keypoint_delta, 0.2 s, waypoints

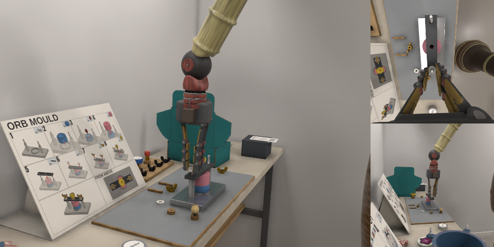R 30 309 1018, 0 100 0, 92 0 -40, 20. Camera 1259, 1 19 98, 100 -4 0

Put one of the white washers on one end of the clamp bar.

R500504500505500498495500502
